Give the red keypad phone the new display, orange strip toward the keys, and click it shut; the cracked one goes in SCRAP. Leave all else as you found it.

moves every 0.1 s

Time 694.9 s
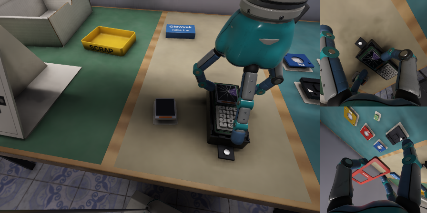C552 R583520298512577563402502517041t500473622i580500620m500528623r413500613e626440229 L531550292500600500599500483045t500529611i596500608m500471611r404500608e475457315 E524552

L500505499
L499502499
hold
hold
hold
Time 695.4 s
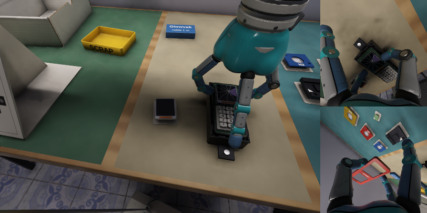C552 R583520298512577563402502517041t500473622i580500620m500528623r413500613e626440229 L531552291500600500599500483045t500529611i596500608m500471611r404500608e475458314 E524552

Lt500497500m500505500
hold
Lt500496500m500505500
Lt500494500m500505500
Lm500505500
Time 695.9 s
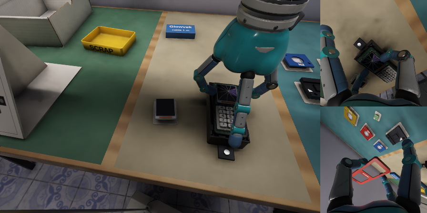C552 R583520298512577563402502517041t500473622i580500620m500528623r413500613e626440229 L531552291500600500599500483035t500525611i596500608m500476611r404500608e475458315 E524552

Lt500496500m500505500
Lt500501500m500505500
Lt500499498i499500501m500503498r501500501
Lt500497497i497500503m500506496r503500503
Li496500504r504500504
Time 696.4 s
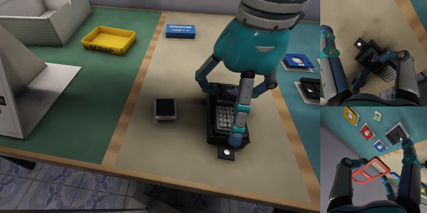C552 R583520298512577563402502517041t500473622i580500620m500528623r413500613e626440229 L531551292500600500599500483031t500524611i596500609m500480611r404500609e475458315 E524552

Lt500494498i495500504m500507497r505500504
Lt500493497i495500504m500508496r505500504
L500498499i496500503m500509496r504500503
L500496500t500493496i495500504m500510494r505500504
L500493500t500492496i494500504m500511494r506500504
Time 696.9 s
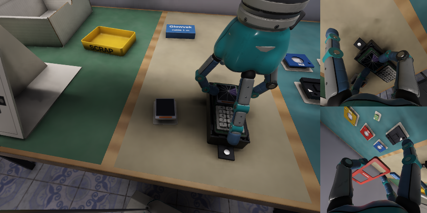C552 R583520298512577563402502517041t500473622i580500620m500528623r413500613e626440229 L531551292500600500599500483030t500523611i589500614m500479612r411500614e475458315 E524552

L499489499m500512493
L499486499
L500483499i496500502r504500502
L500485499i495500503r505500503
L500492499
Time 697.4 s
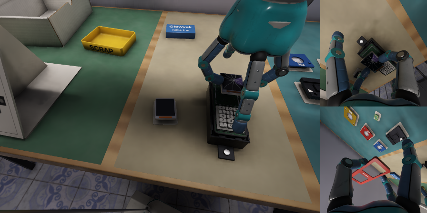C552 R583520298512577563402502517041t500473622i580500620m500528623r413500613e626440229 L531544292500600500599500483030t500523612i582500619m500479612r418500619e474453315 E524552

Li495500502r505500502
hold
hold
Li507500496r493500496
Li507500496r493500496
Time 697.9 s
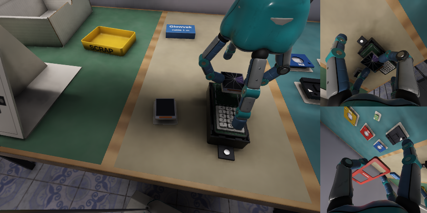C552 R583520298512577563402502517041t500473622i580500620m500528623r413500613e626440229 L531544291500600500599500483030t500523612i578500620m500479612r422500620e474453315 E524552

Li507500496r493500496
Li507500496r493500496
Li507500496r493500496
Li506500496r494500496
Li506500496r494500496
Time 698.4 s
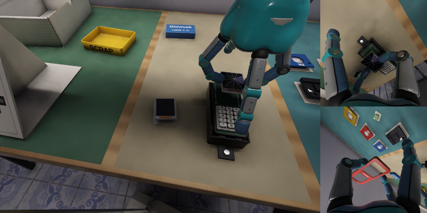C552 R583520298512577563402502517041t500473622i580500620m500528623r413500613e626440229 L531544291500600500599500483030t500523612i589500614m500479612r411500614e474453315 E524552

Li505500496r495500496
hold
hold
L495488504502500498500e494486501
L488479509504499496500
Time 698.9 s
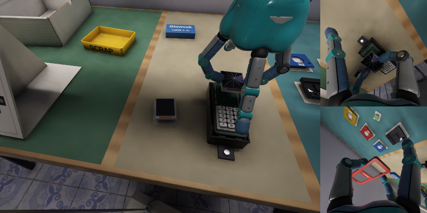C552 R583520298512577563402501517041t500473622i580500620m500528623r413500613e626440228 L530542292501600501599499483030t500523612i591500613m500479612r409500613e473451315 E524552

L475482519507498492500
L464490529509497489500
L458494533511496487500
L457495533511496487500
L458496533508497490500
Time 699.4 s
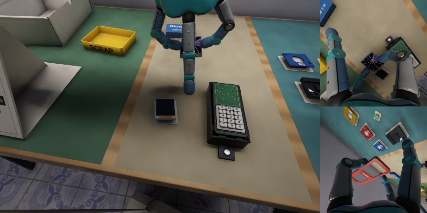C552 R583520298512577563402501517041t500473622i580500620m500528623r413500613e626440228 L512537308520596519598482487030t500523612i591500613m500479612r409500613e449441321 E524552

L459497535505497494500e448497504
L460497537499496502500
L462497538492496509500
L463498539489496511500
L463498539489496511500
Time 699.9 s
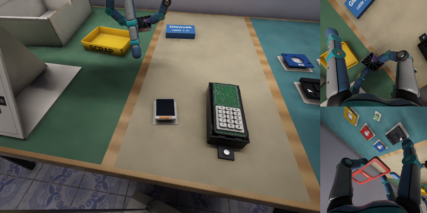C552 R583521298512577563402501517041t500473622i580500620m500528623r413500613e626440229 L491536328514598514599486495030t500523612i591500613m500479612r409500613e428437321 E524552

L463499536489496511500
L463499531490496510500
L462501523494494506500
L461506516498492503500
L472514508500494501500
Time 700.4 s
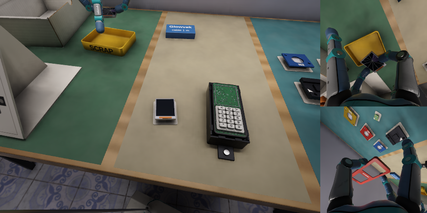C552 R583521298512577563402502517041t500473622i580500620m500528623r413500613e626440229 L470538343500600500600500507030t500523612i591500613m500479612r409500613e417440320 E524552

L487519502
L497513499
hold
hold
L499498499
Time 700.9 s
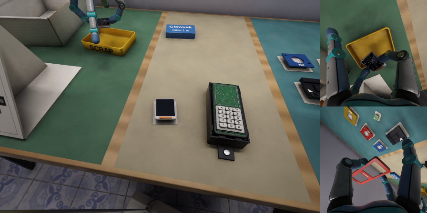C552 R583521298512577563402502517041t500473622i580500620m500528623r413500613e626440229 L467544344500600501600500509030t500523612i591500613m500479612r409500613e416444321 E524552

L500500500
L500509501e504504502
L500519502e510511505
L500522501
L500519500500500499500
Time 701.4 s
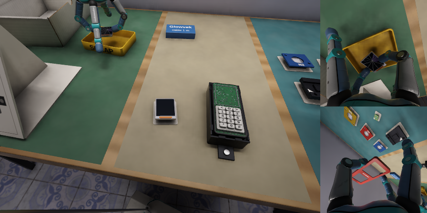C552 R583521298512577563402502517041t500473622i580500620m500528623r413500613e626440229 L467551345500600500600500509030t500523612i591500613m500479612r409500613e419447322 E524552

L500517500
L500514500
L500510499
L500507499
hold
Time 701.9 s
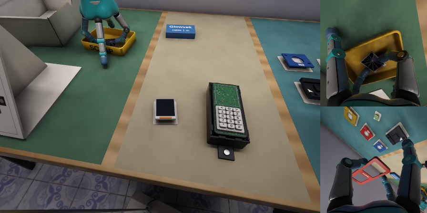C552 R583521298512577563402502517041t500473622i580500620m500528623r413500613e626440229 L467558345501600500600499509030t500523612i591500613m500479611r409500613e421453324 E524552

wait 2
Lt500494497i502500498m500509495r498500498
Lt500498499i501500499m500503499r499500499
Lt500501500i501500500m500499500r499500500
Lt500502500i501500499m500498500r499500499
Lt500504500m500496500
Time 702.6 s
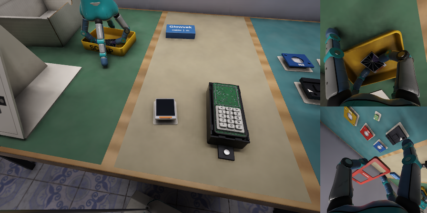C552 R583521298512577563402502517041t500473622i580500620m500528623r413500613e626440229 L467558345501600500600499509033t500524611i590500613m500478611r410500613e421453324 E524552

Lt500505500m500495500
Lt500503500m500495500
Li504500497r497500497
Lr496500497
Lt500499500i504500497r496500496
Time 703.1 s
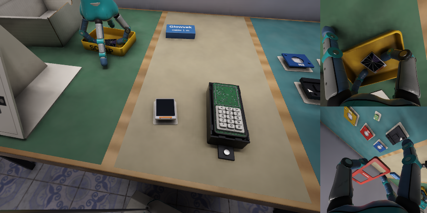C552 R583521298512577563402502517041t500473622i580500620m500528623r413500613e626440229 L467558345501600500600499509042t500528612i594500611m500473611r407500611e421453324 E524552

Li502500498
Lr499500499
Li501500499r497500497
Li503500498r497500497
Lr497500497
L499497499i502500498r497500497
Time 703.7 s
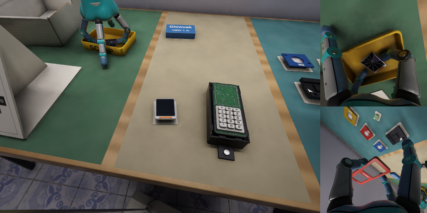C552 R583521298512577563402502517041t500473622i580500620m500528623r413500613e626440229 L467558345501600500600499509041t500527612i596500609m500473611r407500611e421453324 E524552

L499485499
L500473499
L504466497
L508466494
L518471488502501497500e501479495
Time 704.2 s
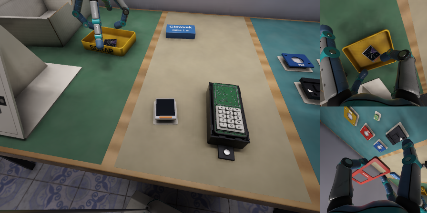C552 R583521298512577563402502517041t500473622i580500620m500528623r413500613e626440229 L469545344501600501600499509041t500527612i596500608m500473611r407500611e418445322 E524552

L528478481505501494500
L536485475508501492500
L541490472508501491500
L542493471508501491500
L542494471508501491500
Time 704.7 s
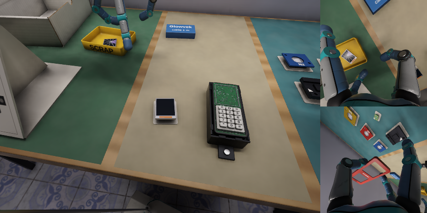C552 R583520298512577563402502517041t500473622i580500620m500528623r413500613e626440228 L488538332515598514599484506041t500527612i596500608m500473611r407500611e426438321 E524552

L540495470509501490500e526502503
L536496469509501490500
L525498466504501496500
L513501463497502504500
L502503461492502509500e528496497
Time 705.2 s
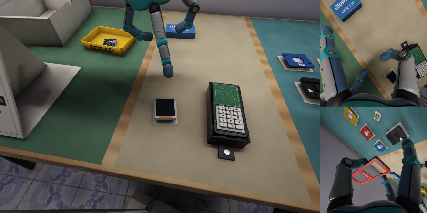C552 R583520298512577563402502517041t500473622i580500620m500528623r413500613e626440228 L504537316525594523597474502041t500527612i596500608m500473611r407500611e440440322 E524552

L496504459490502512500
L496504455489502513500
L500504454489502512500
L502507462491502510500
L502512473493501507500e523511497
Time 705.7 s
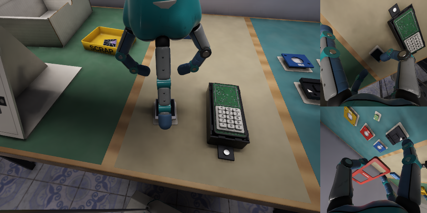C552 R583521298512577563402501517041t500473622i580500620m500528623r413500613e626440229 L503541291503600503600497500041t500527612i596500608m500473611r407500611e455441320 E524552

L500518485
L500521494499500501500
L500514498
hold
hold
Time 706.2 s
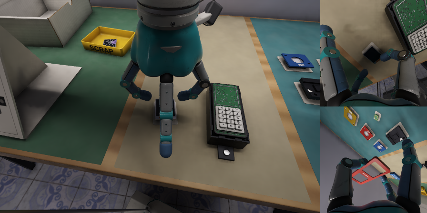C552 R583521298512577563402502517041t500473622i580500620m500528623r413500613e626440229 L503549287499600500600501500041t500527612i596500608m500473611r407500611e460447320 E524552

hold
L499507501t500502500m500498500
L499516501500499499500
L500516500
L500511500
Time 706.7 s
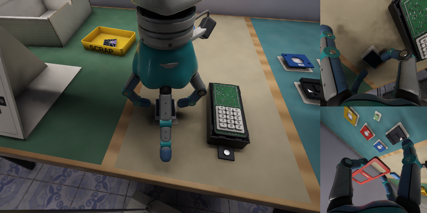C552 R583521298512577563402502517041t500473622i580500620m500528623r413500613e626440229 L503555288500600500600500501044t500529612i596500608m500471611r407500611e461452320 E524552

L500508499
L500505499
L499502499
hold
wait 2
L500499500t500493500m500505500r497500497
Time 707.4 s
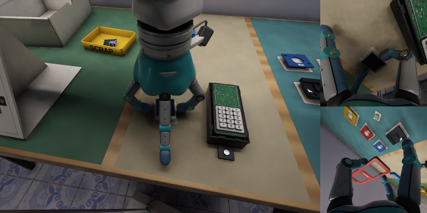C552 R583521298512577563402502517041t500473622i580500620m500528623r413500613e626440229 L503557288500600500600500501045t500529612i596500608m500471611r407500611e461454321 E524552

hold
Lm500505500
Lt500496500m500505500
Lt500497500m500505500r497500497
Lt500501499m500501499
Lt500499498i498500501m500505497r498500498
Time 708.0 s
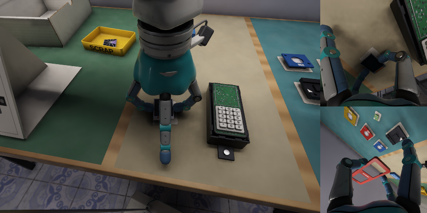C552 R583521298512577563402502517041t500473622i580500620m500528623r413500613e626440229 L503557288500600500600500501032t500522611i596500608m500477612r407500612e461454321 E524552

Lt500498497i495500504m500506496r499500499
Lt500497498i495500504r501500500
Lm500505498
L500498499t500496498i496500503m500506498r501500500
L500496499t500495498i495500503m500507497r501500500
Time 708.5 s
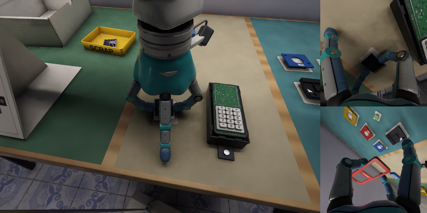C552 R583521298512577563402502517041t500473622i580500620m500528623r413500613e626440229 L503557288500600500600500501031t500522611i590500613m500478611r412500615e461454321 E524552

L500493499i495500504m500508497
L500489499t500494497i495500503m500509496r499500500e501490498
L500486499t500493497i495500503m500510495r499500499
L500483500t500492496i494500503m500511494
L499485500i495500503r502500501
